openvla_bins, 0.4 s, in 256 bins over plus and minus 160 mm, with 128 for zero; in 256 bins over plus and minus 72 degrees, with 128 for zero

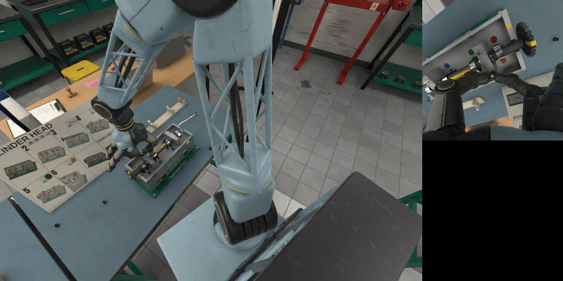R -291 55 751, 0 61 80, -91 33 -25, 6, tips 0 -16 158, 30 125 156, 0 13 161, -30 124 157. Base. Camera 780, 0 -61 -79

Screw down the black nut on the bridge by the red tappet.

128 128 128 128 169 182 0 128 132 126 128 120 135 128 122 125 128 119 135 128 128 128
